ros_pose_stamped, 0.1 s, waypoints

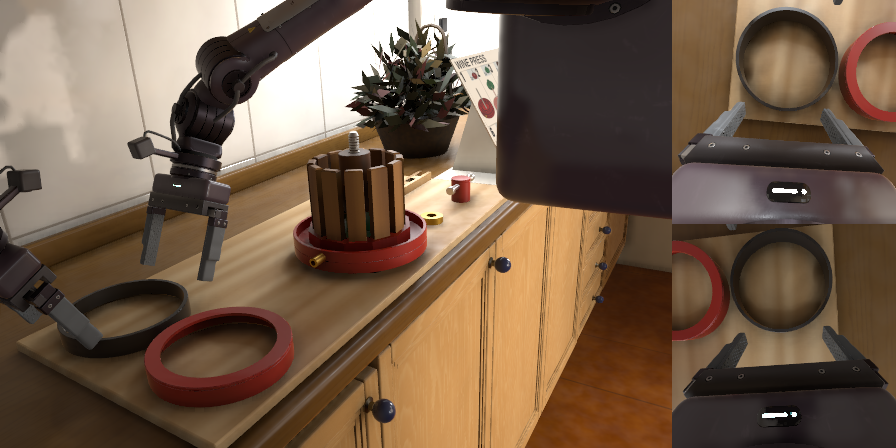R 602 25 60, 0 45 -89, 100 -1 -1, 110. L 604 199 59, 0 -45 -89, -100 0 0, 110. Base. Camera 12 466 360, 54 -76 -35, -83 -56 -7
right_pose: {position: {x: 0.6019, y: 0.0252, z: 0.0604}, orientation: {x: -0.693, y: -0.684, z: -0.162, w: 0.163}}
right_gripper: {position: 0.1100}
left_pose: {position: {x: 0.6035, y: 0.1990, z: 0.0590}, orientation: {x: 0.689, y: -0.687, z: 0.164, w: 0.165}}
left_gripper: {position: 0.1100}
base: {forward: 0.0000, left: 0.0000, turn_left: 0.000}

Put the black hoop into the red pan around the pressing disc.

right_pose: {position: {x: 0.6031, y: 0.0265, z: 0.0591}, orientation: {x: -0.691, y: -0.684, z: -0.164, w: 0.164}}
left_pose: {position: {x: 0.6036, y: 0.1990, z: 0.0587}, orientation: {x: 0.689, y: -0.685, z: 0.169, w: 0.166}}
base: {forward: 0.0000, left: -0.0007, turn_left: 0.000}
